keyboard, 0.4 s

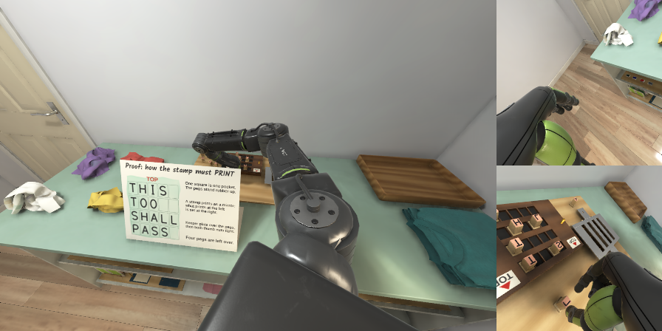R -76 545 582, 1 100 -1, 98 -1 22, 11, tips 15 29 124, 15 65 126, 6 43 72, -10 40 65, -22 40 58. L -569 244 -70, 0 100 0, 87 0 -50, 96, tips 15 12 123, 21 -106 124, 4 -106 125, -13 -107 122, -28 -104 102. Base. Head -60 40. Camera 618, 0 65 76, 100 0 0

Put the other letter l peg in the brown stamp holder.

R> q27 middle 0 0 1 little 0 -1 1
